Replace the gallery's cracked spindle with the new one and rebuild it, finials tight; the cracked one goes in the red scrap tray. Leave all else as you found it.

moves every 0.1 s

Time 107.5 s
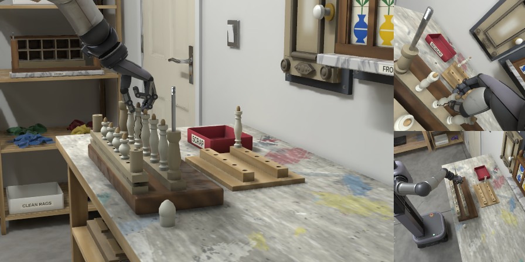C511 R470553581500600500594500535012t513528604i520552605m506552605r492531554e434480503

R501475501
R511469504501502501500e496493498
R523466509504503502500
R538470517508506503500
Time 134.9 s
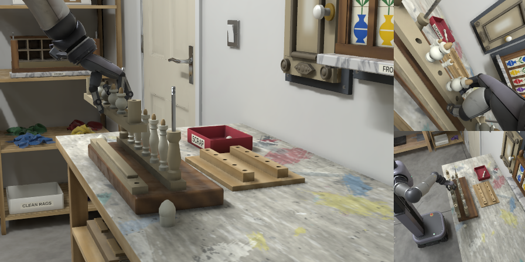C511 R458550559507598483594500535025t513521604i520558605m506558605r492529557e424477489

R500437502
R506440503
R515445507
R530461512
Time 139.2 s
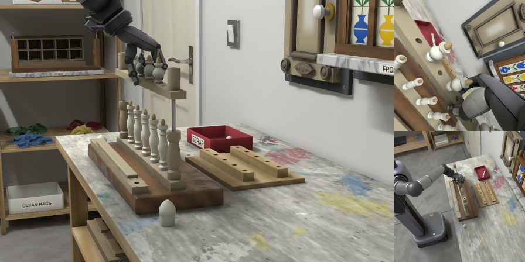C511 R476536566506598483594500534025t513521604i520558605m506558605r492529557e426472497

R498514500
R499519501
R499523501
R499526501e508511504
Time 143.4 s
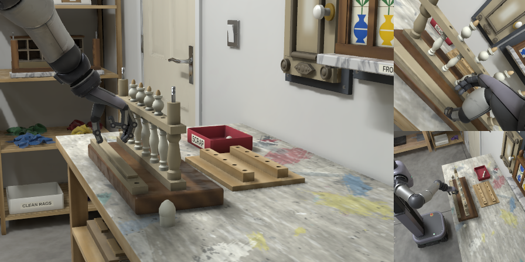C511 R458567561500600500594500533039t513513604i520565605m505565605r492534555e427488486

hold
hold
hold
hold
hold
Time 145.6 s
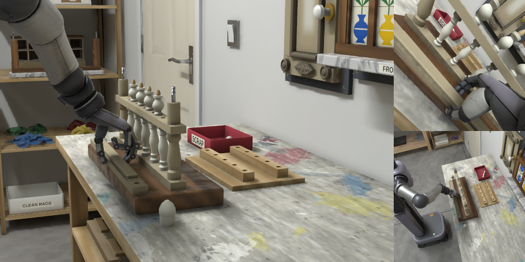C511 R459577561500600500594500533033t513516604i520562605m505562605r492534555e430493489

R499500501t500504500i500496500m500495500
Rt500503500m500495500
Rt500499500i500497501m500498500
Ri500497501m500501500
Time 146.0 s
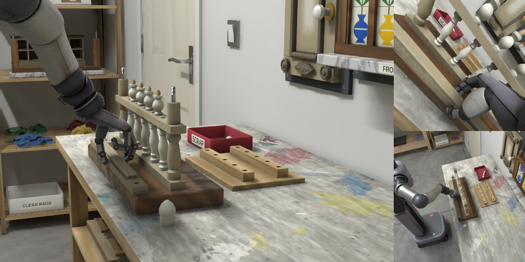C511 R460577561500600500594500533029t513517604i520558605m505558606r492534555e430493489

Ri499496500
Rt500504499i499498499m500497499
Rt501513498i499494498m500492498r500500498
Rt502521495i499491497m500489496
Rt502522494i499489497m499489496r500500497
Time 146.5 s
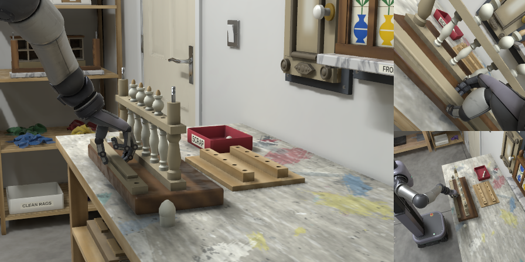C511 R459577561500600500594500533025t513519604i520557605m506557605r492534554e430493489

Rr500497500
hold
hold
Rr500498502
hold
Rr500499502
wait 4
R499495501
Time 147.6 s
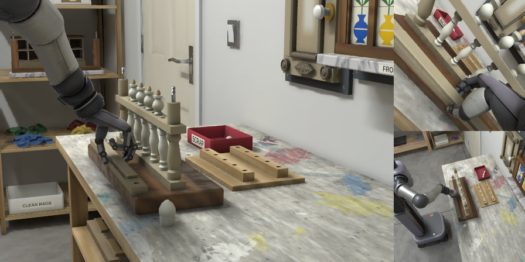C511 R459577561500600500594500533025t512519604i520557605m505557605r492530556e430493489

R499489501
R497478499500499500500
R495468498
R493457497500498500500
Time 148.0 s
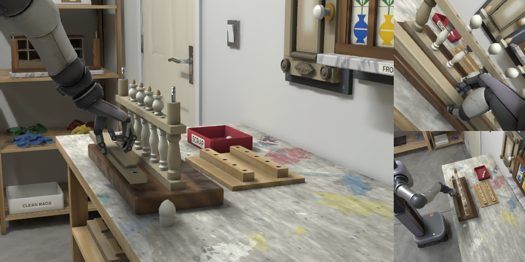C511 R459571560500600500594500534025t513519604i520557605m505557605r492530556e428490487

R493448497
R495440499
R497434500
R499431501
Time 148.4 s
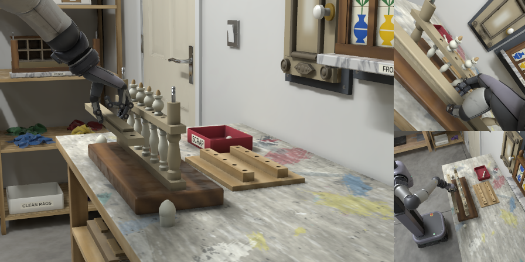C511 R458555559500600500594500535025t513519604i520557605m505557605r492530556e422484481

R499430501e482485489
R501430502
R506433504
R523447509
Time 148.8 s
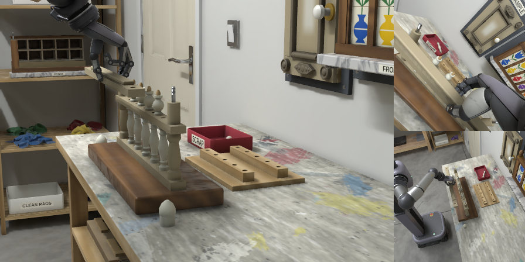C511 R459531560500600500594500535025t513519604i520557605m505557605r492530556e416479479

R539465516
R547484519
R546497518
R532505513
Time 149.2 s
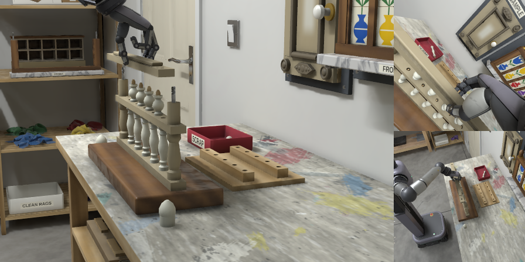C511 R473525565499600499594501535025t513519604i520557605m505557605r492530556e420473487

R517507507
R506506503
hold
R499501501500500499500
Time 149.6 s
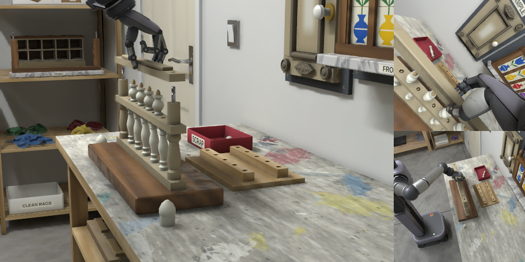C511 R476527566500600500594500535025t513519604i520557605m505557605r492530556e422472490

hold
hold
hold
hold
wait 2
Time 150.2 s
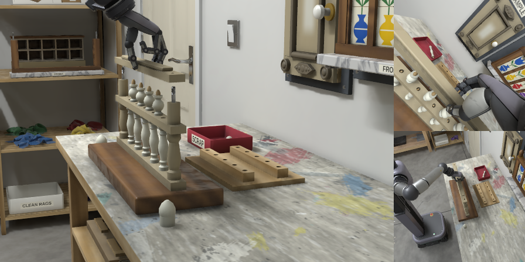C511 R476528566500600500594500535025t513519604i520557605m505557605r492530556e422472490

hold
hold
R499502501
R498505501
R498507501e502506498
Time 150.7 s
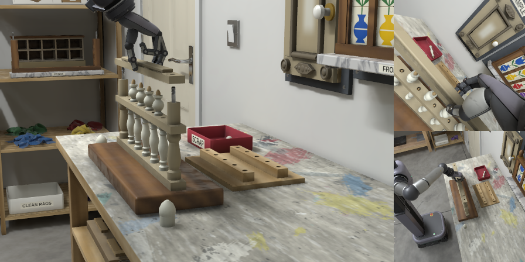C511 R475529566500600500594500535025t513519604i520557605m505557605r492530556e422473490

R499507501
R499507501
R499507501
hold
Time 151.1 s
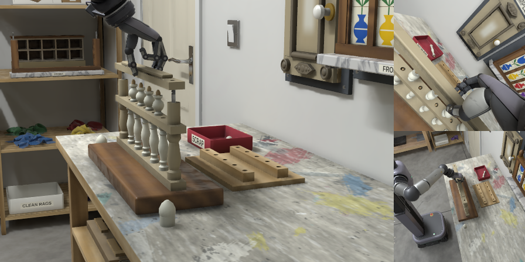C511 R475531566500600500594500535025t513519604i520557605m505557605r492530556e423474490

hold
hold
hold
R499503501
R499507501
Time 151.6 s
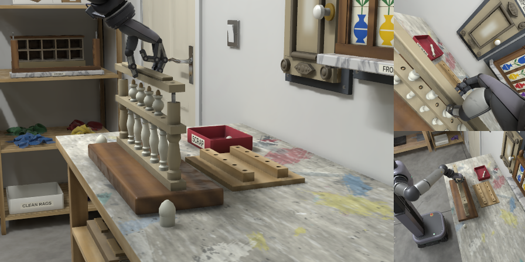C511 R476532566500600500594500535025t513519604i520557605m505557605r492530556e423474490

R499510501
R499509501
R499507501
R499506501
